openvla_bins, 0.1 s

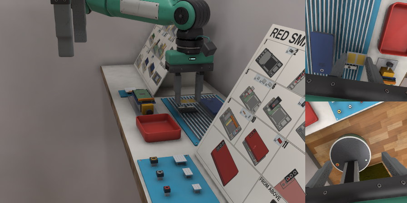R -124 -95 576, 0 94 33, 2 33 -94, 110. L 90 -10 932, 0 94 33, -98 7 -20, 42. Camera 356, 0 -94 -33

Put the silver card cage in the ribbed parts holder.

128 128 128 128 128 128 255 130 134 129 128 128 128 75
